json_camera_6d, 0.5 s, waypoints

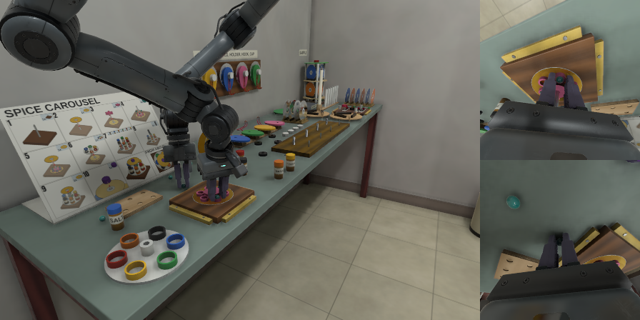R -176 72 883, 7 99 15, 99 -10 14, 13. L -61 89 753, -8 82 56, -90 18 -39, 21. Base. Camera 1164, -3 -94 -35
{"right": {"position": [-0.176, 0.072, 0.883], "rotation": [-0.152, -0.135, 0.979, 0.986, -0.095, 0.140], "gripper": 0.013}, "left": {"position": [-0.061, 0.089, 0.753], "rotation": [0.424, 0.537, -0.729, -0.902, 0.179, -0.393], "gripper": 0.021}, "base": [0.000, 0.000, 0.000]}

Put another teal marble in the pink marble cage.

{"right": {"position": [-0.168, 0.058, 0.872], "rotation": [-0.149, -0.134, 0.980, 0.987, -0.085, 0.138], "gripper": 0.000}, "left": {"position": [-0.073, 0.076, 0.746], "rotation": [0.426, 0.528, -0.735, -0.902, 0.179, -0.394], "gripper": 0.028}, "base": [0.000, 0.000, -0.001]}
